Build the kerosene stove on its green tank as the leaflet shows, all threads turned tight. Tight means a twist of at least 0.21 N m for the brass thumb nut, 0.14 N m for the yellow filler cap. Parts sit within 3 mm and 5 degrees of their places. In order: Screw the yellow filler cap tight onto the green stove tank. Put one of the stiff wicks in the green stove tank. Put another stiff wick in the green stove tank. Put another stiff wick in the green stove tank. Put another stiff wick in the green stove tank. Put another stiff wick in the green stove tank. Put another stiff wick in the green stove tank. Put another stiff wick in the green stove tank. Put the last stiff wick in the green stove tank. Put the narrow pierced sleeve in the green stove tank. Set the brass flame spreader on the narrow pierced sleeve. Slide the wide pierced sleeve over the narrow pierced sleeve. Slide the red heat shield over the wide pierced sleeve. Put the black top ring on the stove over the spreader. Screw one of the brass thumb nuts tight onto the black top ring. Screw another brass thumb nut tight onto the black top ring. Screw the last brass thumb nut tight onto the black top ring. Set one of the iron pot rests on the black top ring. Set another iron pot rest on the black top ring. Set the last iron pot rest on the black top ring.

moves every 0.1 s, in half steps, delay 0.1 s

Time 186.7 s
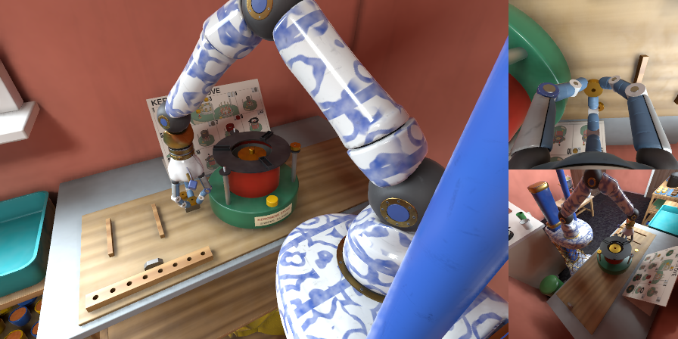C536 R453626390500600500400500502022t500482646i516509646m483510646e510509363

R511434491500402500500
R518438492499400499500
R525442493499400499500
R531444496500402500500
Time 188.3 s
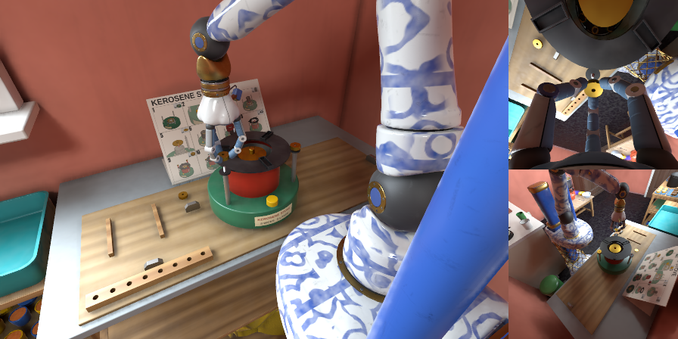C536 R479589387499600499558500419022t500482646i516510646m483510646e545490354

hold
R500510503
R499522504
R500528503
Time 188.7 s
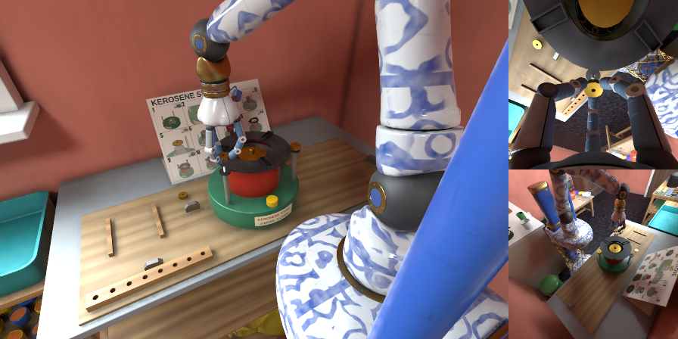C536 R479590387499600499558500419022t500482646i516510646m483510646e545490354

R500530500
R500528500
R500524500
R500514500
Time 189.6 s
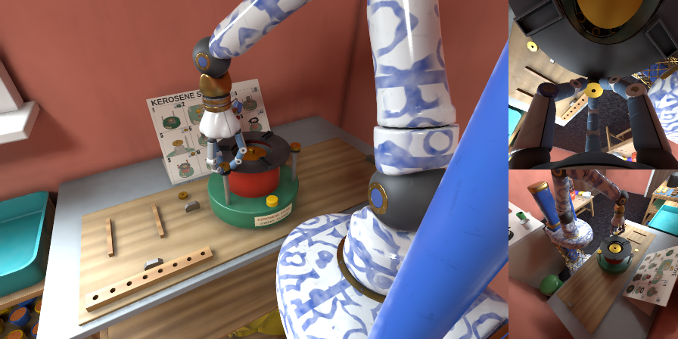C536 R479597387499600499558500419022t500482646i516510646m483510646e543492359

R500504500500586500500
R501504499500608500500
R501504499500614500500
R500504500500614500500
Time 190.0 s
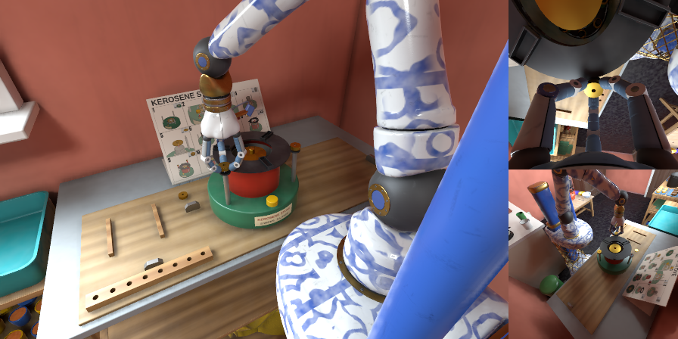C536 R479597387499600499512499401022t500482646i516509646m483511646e542491356

R500502500500614500500
R500502500500614500500
R500504500500614500500
R499502499500616500500
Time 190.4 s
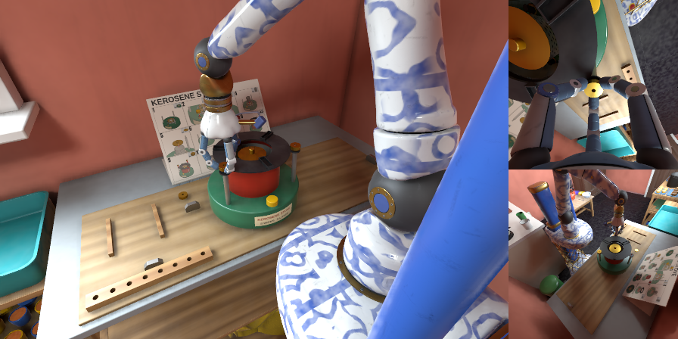C536 R479597387499600500437499422022t500482646i517509646m483511646e540490352

R499502499499616499500
R500504500499614499500t500509497i485495494m514491493
R500504500500614500500
R500502500500614500500
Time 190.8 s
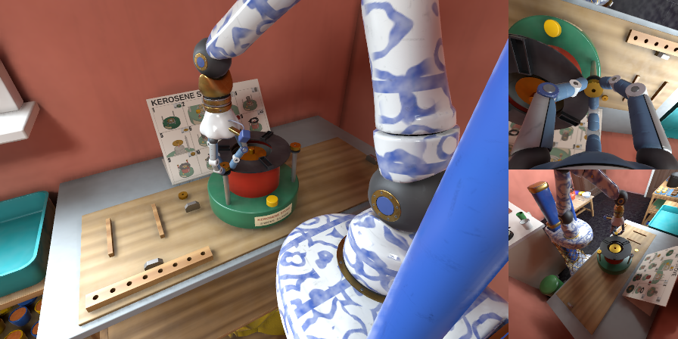C536 R479597387499600499400499493022t500482646i517509646m483510646e538490350

R497502500500614500500
R497504500500614500500
R499504501500614500500
R499504501500614500500
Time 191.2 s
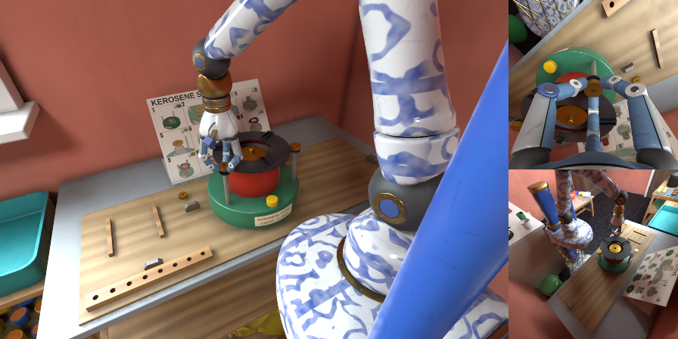C536 R479597387500600500426500567022t500482646i516509646m483510646e536490348

R499502501500614500500
R499502501500614500500
R499504501500616500500
R499504501500616500500
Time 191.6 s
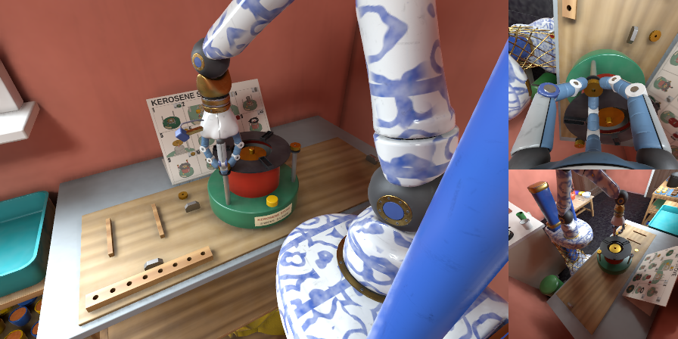C536 R479597387500600500497500600022t500482646i516509646m483510646e534490346

R500502503500614500500
R500502503500614500500
R500502503500616500500
R501504501500614500500
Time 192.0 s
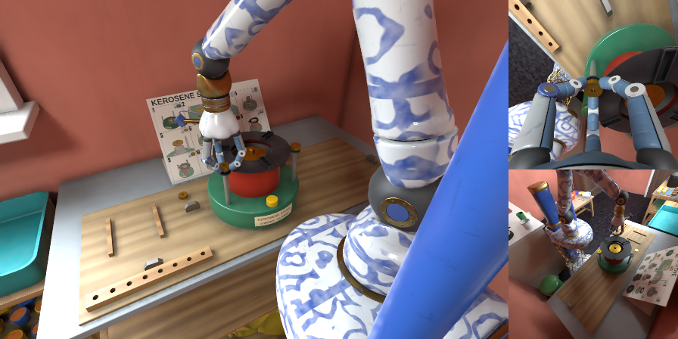C536 R479597387500600500570500571022t500482646i516509646m483510646e533490345

R501504501500614500500t500507497i489497496m511493495
R501502501501614499500t500502499i496499499m504498499
R500502500501608499500t500499500i501500500m499500500
R500504500500570500500t500499500i501500500m499501500
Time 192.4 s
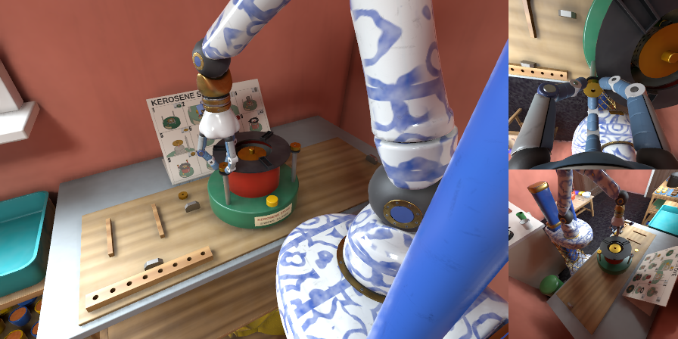C536 R479597387500600500600500498022t500481646i516509647m482510646e532490343

R500504500500528500500t500498500i501501500m498501500
Rt500497500i501502500
Rt500494500i505504500m495502500
Rt500493500i508505499m494503500
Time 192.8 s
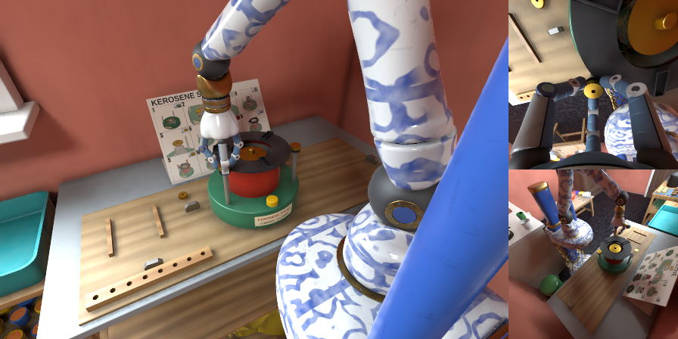C536 R479598388500600500595500468027t500479647i518510647m480512647e531490342

R500498500500490500500i506504500m496502500
R500498500500450500500t500497500i503502500
R500500500500410500500
R500500500500390500500
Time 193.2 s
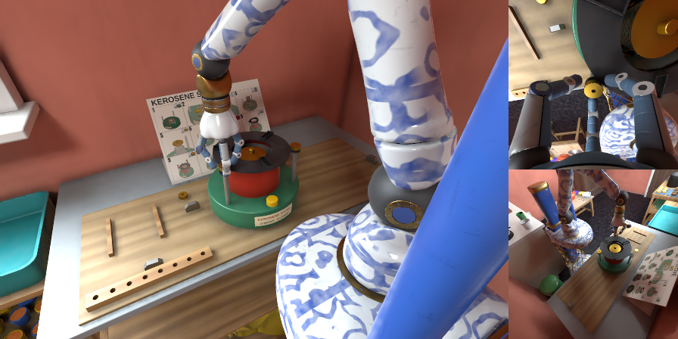C536 R479598387500600500598500482040t500472647i525514647m475514647e531490343

R499500499500386500500
R500500500500384500500
R501500499500384500500
R501500499500384500500
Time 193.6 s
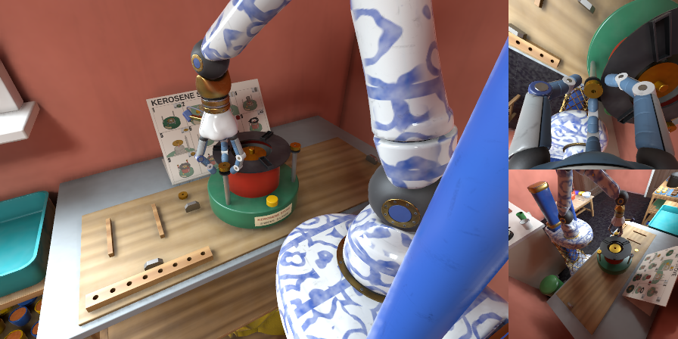C536 R479598387500600500581499558040t500472647i525514647m475514647e532490344

R500500500500384500500
R500500500500384500500
R500500500499384499500
R501498499499386499500
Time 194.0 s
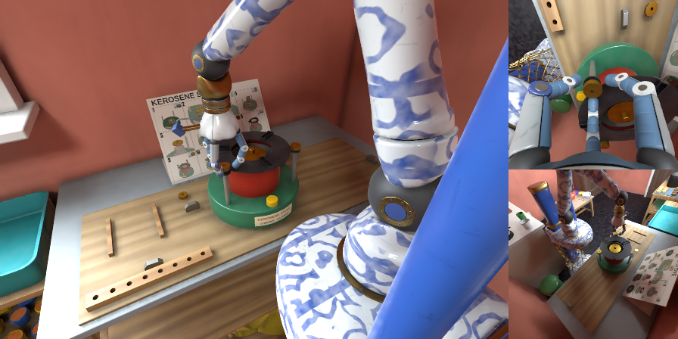C536 R479598387500600501512499599040t500472647i525514647m475514647e534490346

R501500501500386500500
R501500501500384500500
R500500500500384500500
R500500500499384499500
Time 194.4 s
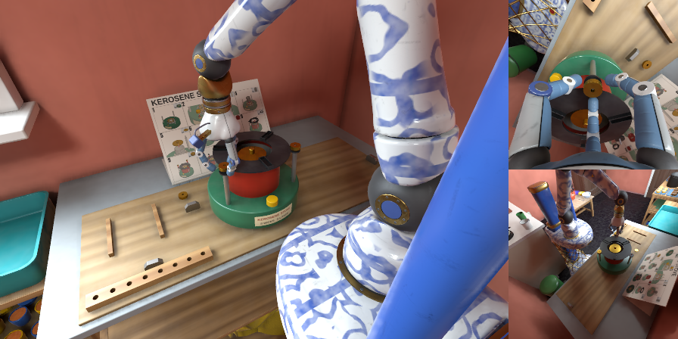C536 R479598387500600500435499576040t500472647i525514647m475514647e536490347

R500500500499384499500
R500500500500384500500
R500500500500386500500
R500500500500386500500
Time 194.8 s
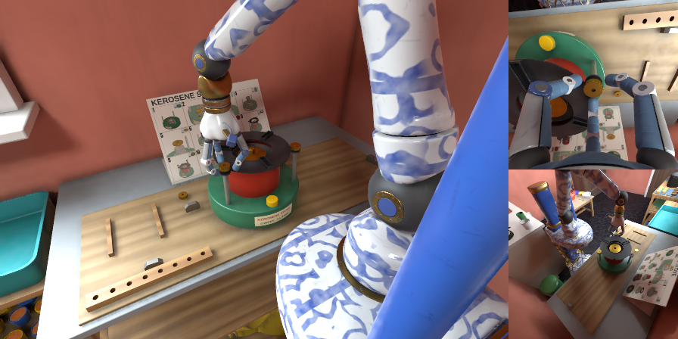C536 R479598387500600500400500503040t500472647i525514647m475514647e537490349

R500500500500384500500
R500498500500384500500
R500498500500384500500
R500500500500386500500
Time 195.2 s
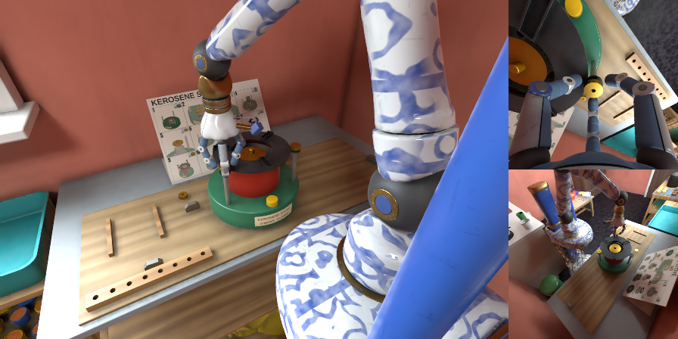C536 R479598387499600500430499428040t500472647i525514647m475514647e539491352

R500500500500386500500
R501500501500384500500
R501500501500384500500t500503500i497498500m503498500e515506522
R500500500500386500500t500509500i492495500m508495500
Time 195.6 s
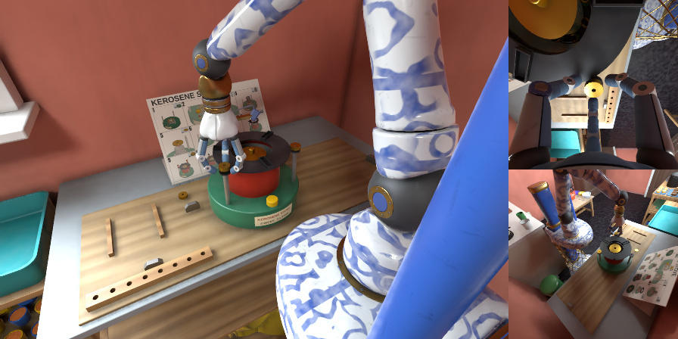C536 R479598387499600499506499400040t500472647i525514647m475514647e541491355

R500500500500396500500t500503499i498499499m502499499
R500500500500434500500t500505498i493496497m507496497
Rt500502500i498499500m503499500
Rt500503501i497498501
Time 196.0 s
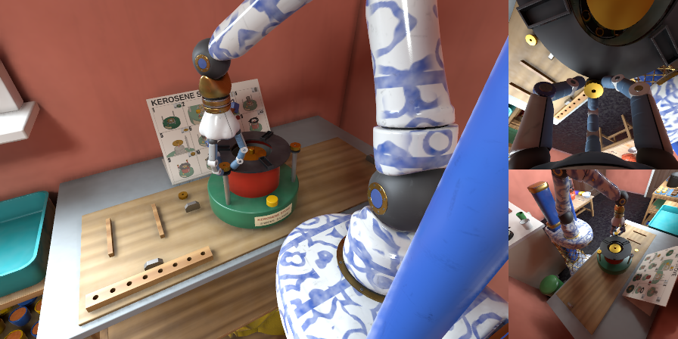C536 R479598387499600499568500426029t500477646i520511646m480511646e543492359

Rt500502501i501501501m498502501
R500500500500512500500t500500499i499499499m502499499
R500500500500550500500t500503498i495497497m506496497
R501500499500590500500t500506497i491495496m510494495
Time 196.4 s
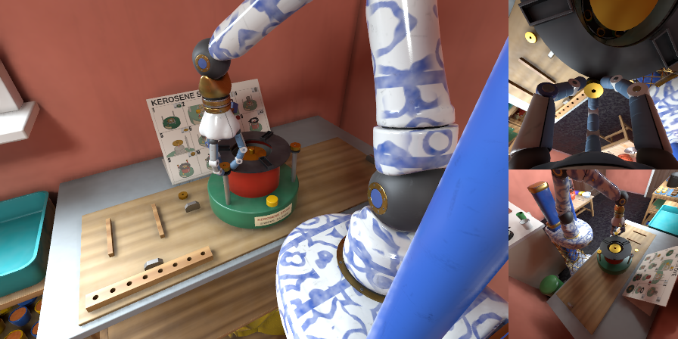C536 R479598387499600499567500425026t500479647i518511646m481511647e543492359

R501500499500612500500t500507498i490495496m510494496
R500498500500616500500t500507497i489496495m510494495
R500498500500616500500t500508497i488496495m511493495
R500498500500616500500m511492494
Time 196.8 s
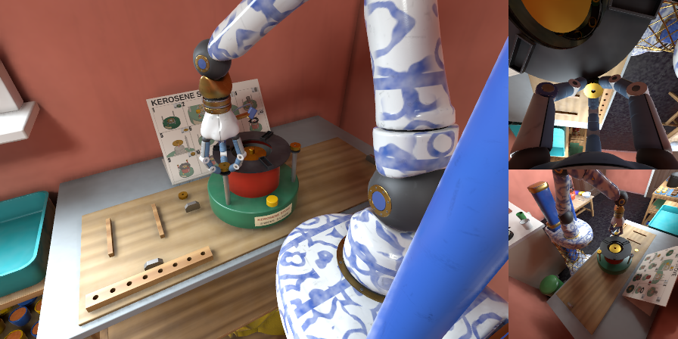C536 R479598387499600499501499400023t500481646i518508645m483510646e541491355

R500498500500616500500i487497495
R499498501500616500500
R499498501500616500500
R499498501500616500500
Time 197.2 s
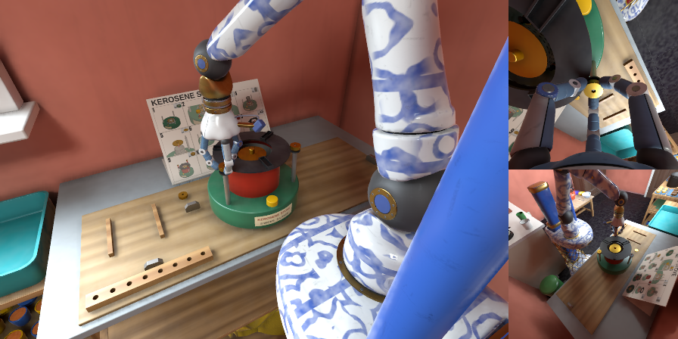C536 R479598387499600499427499432022t500481646i517508646m483510646e539491352

R499498501500614500500
R499498501500616500500
R499498501500616500500
R499498501500616500500
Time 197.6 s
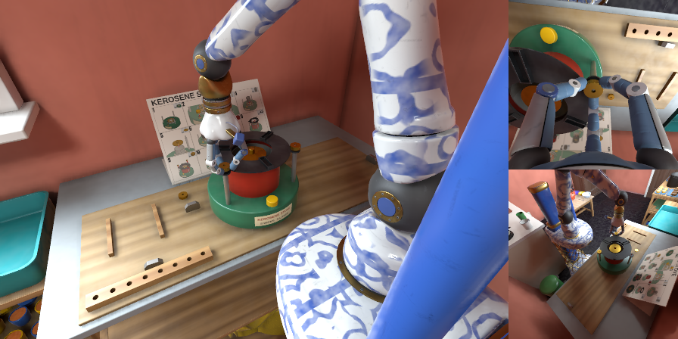C536 R479598387500600499400500508022t500481646i517508646m483510646e537490349

R499498501500616500500
R500498503500616500500
R500498503500614500500
R501498501503614500500
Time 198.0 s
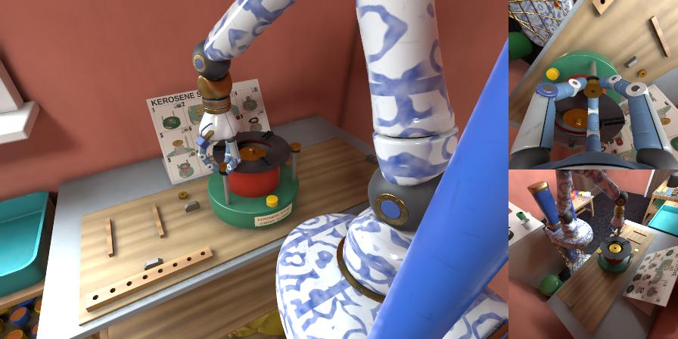C536 R479598387500600499438500579022t500481646i517508646m483510646e535490348

R501498501503616500500i487498494m511492494
R501498501500616500500
R501498501499616501500
R501498501500616500500
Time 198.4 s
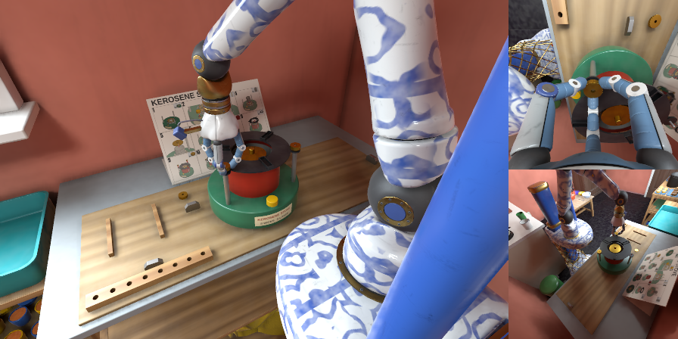C536 R479598387500600500516500599022t500481646i517508645m483509646e534490346

R501498501500616500500
R500498500500616500500
R500498500500616500500
R501498499501616499500t500506498i492498497m509495496
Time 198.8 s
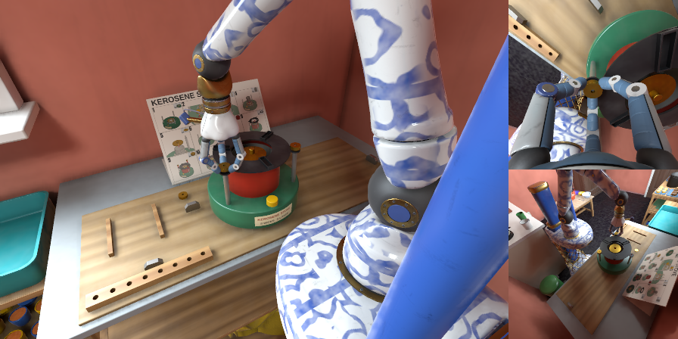C536 R479598387500600500584500555022t500481646i516509645m482509646e532490344

R501498499501616499500t500502499i498499499m503498499
R500498500500606500500t500499500i501500500m499500500
R500498500500566500500t500498500i501501500m499500500
Rt500498500i501501500m498500500
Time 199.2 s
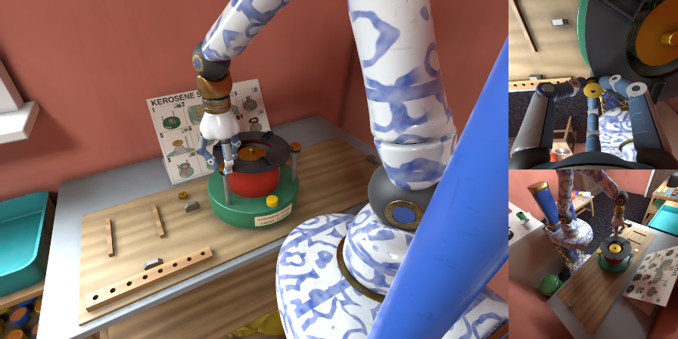C536 R479598387500600500598500478024t500480646i518509646m482510646e531490342

Rt500497500i501502500m498500500
Rt500494500i505504500m495503500
Ri505504500
R500500500500492500500t500496500
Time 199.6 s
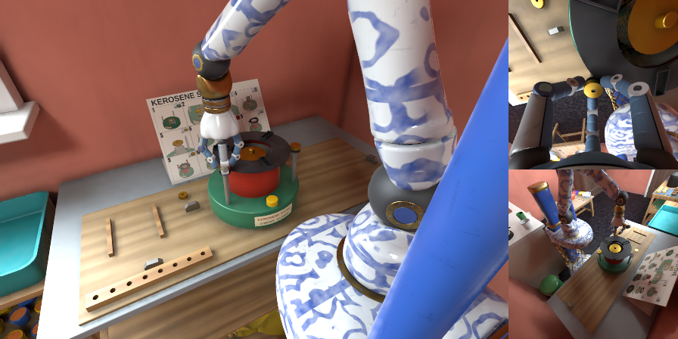C536 R479598387500600500595500467030t500476646i520511646m479511647e531490342

R500500500500454500500m498502500
R500500500500412500500t500499501
R501500501500390500500i501501501
R503500500500386500500t500499500
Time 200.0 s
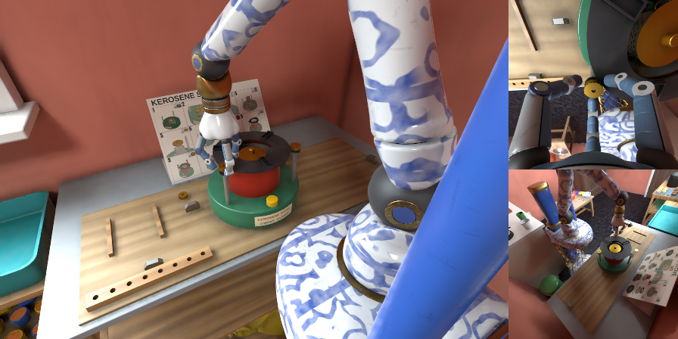C536 R479598387500600500600500498039t500472646i524513646m476514647e531490343

R500498500500384500500
R500498500500384500500
R500500500500384500500
R500500500500384500500
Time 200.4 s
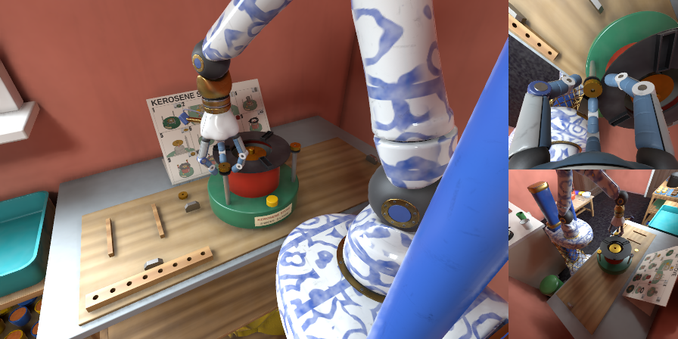C536 R479598387500600500569500572041t500472646i525514647m475514647e533490344

R500500500500384500500
R500500500499386499500
R501500501499386499500
R501498501500384500500
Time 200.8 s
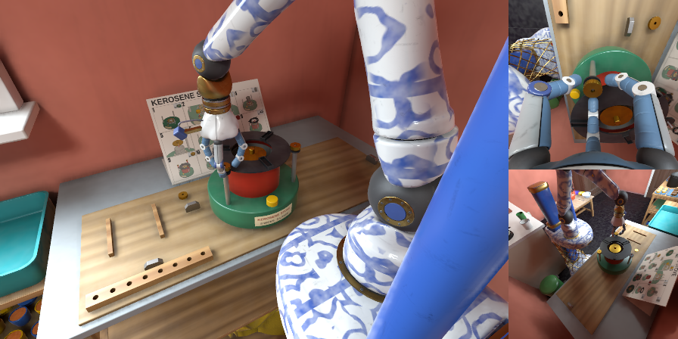C536 R479598387500600500493500600041t500471646i525514647m475514647e534490346

R500500500500384500500
R500500500500386500500
R500500500500386500500
R500500500500384500500
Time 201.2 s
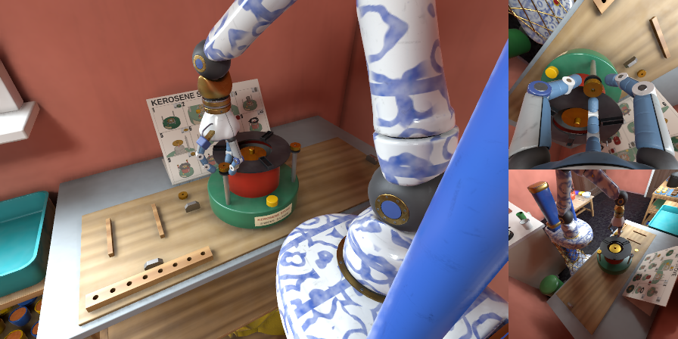C536 R479598387500600500422499563041t500471646i525514647m475514647e536490348

R500500500500384500500
R501500501499384499500
R500498500499386499500
R500498500500386500500
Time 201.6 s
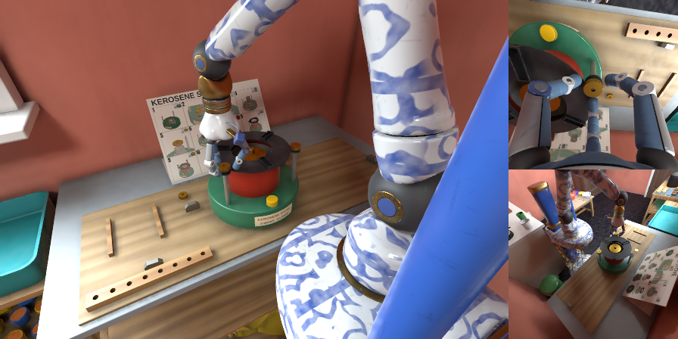C536 R479598387499600500401499484041t500471646i525514647m475514647e537490350

R500500500501384501500
R501500499500384500500
R500500500500384500500
R500500500500384500500e514504521
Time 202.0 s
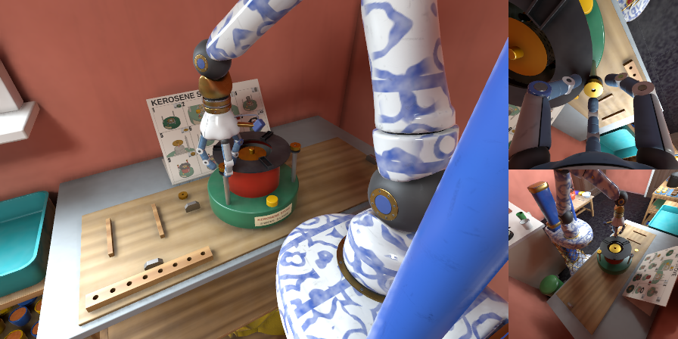C536 R479598387499600499444499417041t500471646i525514647m475514647e539491352

R500500500500384500500
R500500500500386500500t500502500i497498500m502499500
R500500500500386500500t500508500i492495500m507496500
R500500500500392500500t500511500i490494499m510494500
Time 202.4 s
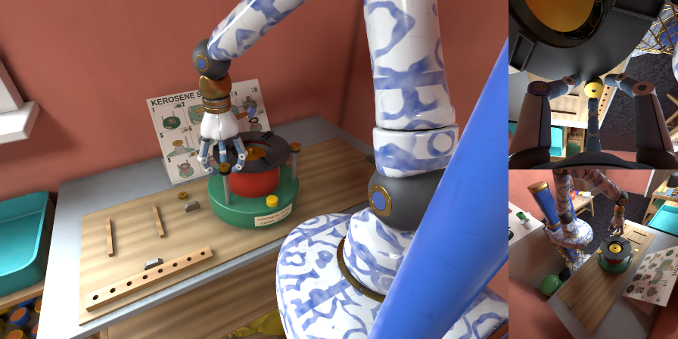C536 R479598387499600499524499403040t500472646i524514647m476514647e541492356

R500498500500430500500t500510500i495497499m506497500
R500498500500474500500t500504500i495498500m505497500
R501500499t500501499i496497498m504498498
R501500499500500500500t500505497i491494496m510495495
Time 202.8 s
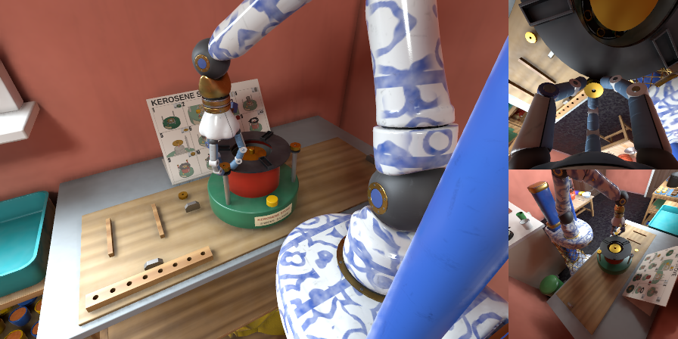C536 R479598387499600499569500427025t500480647i518510647m481510647e543492359

R500500500500508500500t500510495i486492492m515493492
R500500500500546500500t500511495
R500498500500588500500
R500498500500610500500
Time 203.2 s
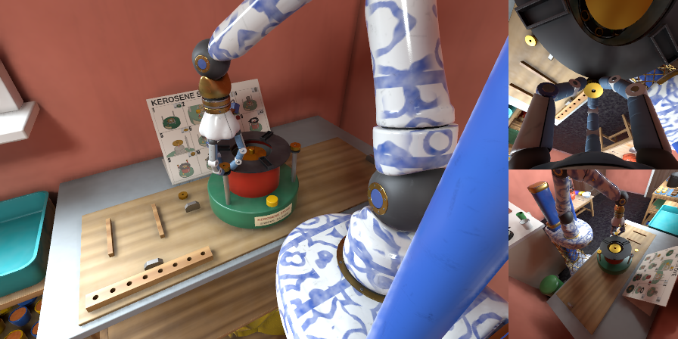C536 R479598387500600499559500419022t500481646i517509646m483510646e543492358

R500498500500614500500
R500498500500616500500m512492493
R500498500500616500500
R500498500500616500500
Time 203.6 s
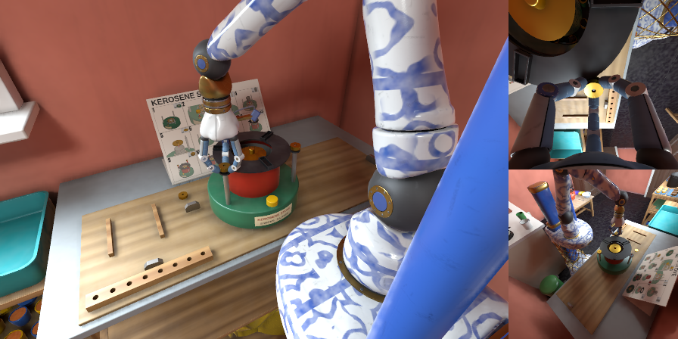C536 R479598387499600499483499402022t500481646i517508646m484510646e540491354

R500498500500616500500i485495493m512491494
R500498500500616500500
R500498500500614500500
R499498499500614500500
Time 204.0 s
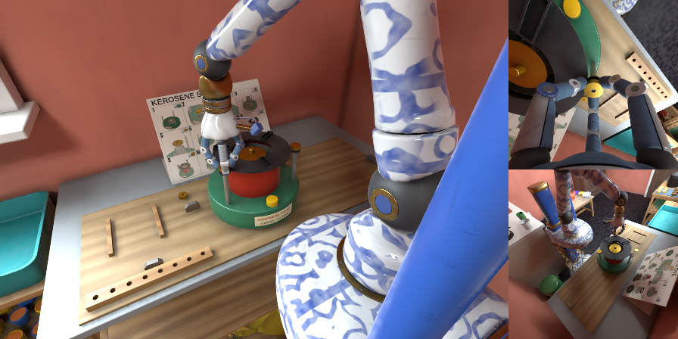C536 R479598387499600499415499447022t500481646i517508646m483510646e538490351

R499498501500616500500
R499498501500616500500
R499498501500616500500
R499498501500616500500
